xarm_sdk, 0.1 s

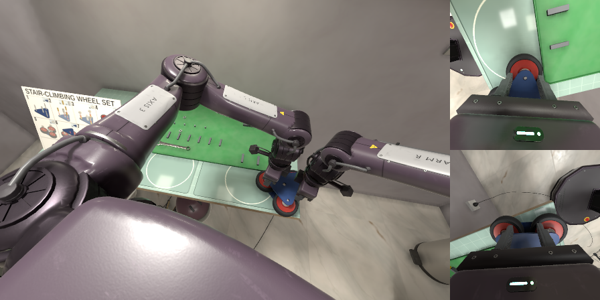R 480 -70 861, 7 3 -100, -100 -2 -7, 50. L 477 48 864, 7 5 -100, 100 2 7, 52. Base. Head 30 54. Camera 120 36 1476, 50 29 -81, 50 -87 0
right.set_servo_cartesian([480.2, -69.8, 860.9, -175.8, 1.6, -89.0])
right.set_gripper_position(387)
left.set_servo_cartesian([477.3, 47.6, 864.0, 175.8, -2.8, 91.2])
left.set_gripper_position(404)
base.move(0.0, 0.0, 0.0)
head.move(30.1, 54.0)

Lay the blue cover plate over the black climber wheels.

right.set_servo_cartesian([480.8, -65.0, 860.0, -175.7, 2.4, -88.9])
left.set_servo_cartesian([477.9, 42.7, 863.0, 175.8, -2.0, 90.9])
left.set_gripper_position(390)
head.move(30.0, 54.0)
